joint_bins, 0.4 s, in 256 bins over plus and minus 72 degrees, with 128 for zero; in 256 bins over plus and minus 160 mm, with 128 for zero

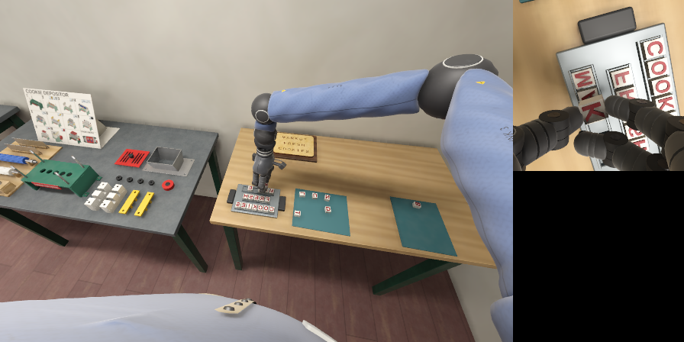R joints 91 1 -110 95 -71 3 11, 633 178 77, -7 -2 -100, -99 15 6, 5, tips 0 -26 177, 15 15 177, -15 -11 160. Torso joints 866. Base. Camera 131 25 797, 60 22 -77, 34 -94 0

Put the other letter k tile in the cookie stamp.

128 120 124 121 133 130 134 0 128 128 128 128 128 128 128 128 128 128 128 128 128
